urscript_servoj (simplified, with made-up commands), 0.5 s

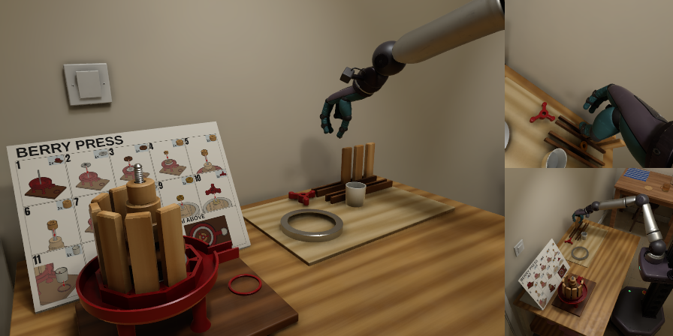R joints 63 57 51 74 -52 23 11, 662 -339 211, 16 -4 -99, 96 -25 16, 26, tips 15 26 124, 24 67 125, 6 67 125, -10 41 65, -21 39 59. Torso joints 695. Base. Camera 187 526 402, 64 -71 -29, -75 -66 -3
servoj([1.0978, 0.9886, 0.8871, 1.2922, -0.9045, 0.4010, 0.1850])
rq_move(186)
set_thumb([0.015, 0.026, 0.124])
set_index([0.024, 0.067, 0.125])
set_middle([0.006, 0.067, 0.125])
set_ring([-0.010, 0.041, 0.065])
set_little([-0.021, 0.039, 0.059])
set_torso([0.695])
set_base([0.000, 0.000, 0.0000])

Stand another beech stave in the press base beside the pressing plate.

servoj([1.0924, 1.2551, 0.9933, 0.8951, -0.8784, 0.5463, -0.0941])
set_thumb([0.016, 0.025, 0.124])
set_index([0.023, 0.067, 0.125])
set_little([-0.021, 0.039, 0.060])
